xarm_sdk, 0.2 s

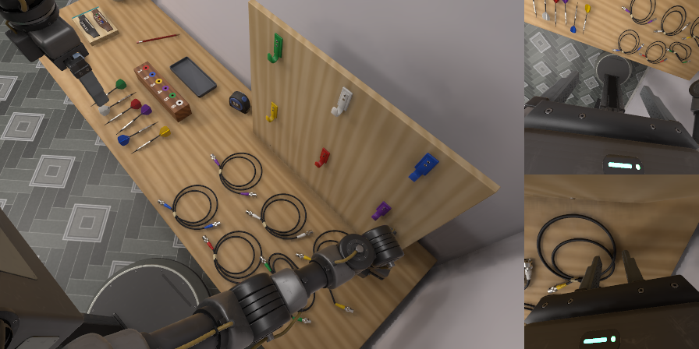R 602 -459 29, 0 -3 -100, 18 -98 3, 37. L 371 111 515, 0 0 -100, 0 -100 0, 110. Base. Camera 295 -382 941, 33 30 -90, 68 -73 1
right.set_servo_cartesian([601.9, -459.5, 28.7, 178.4, 0.6, 10.4])
right.set_gripper_position(287)
left.set_servo_cartesian([371.3, 110.8, 515.3, -180.0, 0.0, 0.0])
left.set_gripper_position(850)
base.move(0.0, 0.0, 0.0)

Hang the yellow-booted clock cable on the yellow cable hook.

right.set_servo_cartesian([603.0, -459.7, 14.5, 178.9, 0.5, 10.4])
left.set_servo_cartesian([371.2, 111.1, 515.6, -180.0, 0.0, 0.0])
base.move(-0.2, 0.0, 0.0)
